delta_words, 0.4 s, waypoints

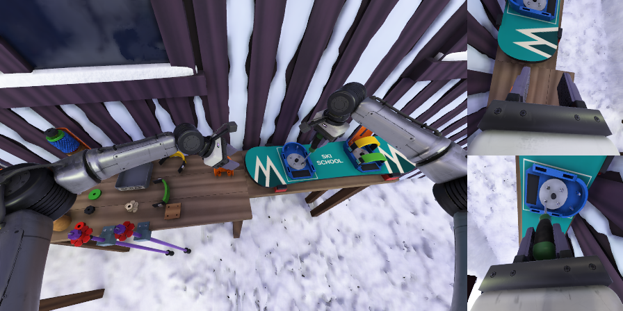R 314 442 380, 0 100 0, -47 0 88, 29. L -5 455 306, 70 71 8, 11 0 -99, 50. Base. Head -6 55. Camera 663, 0 82 57, 100 0 0

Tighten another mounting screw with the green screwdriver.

R left 2 down 2 away 1 cw 54 close 28 L right 0 B500500500
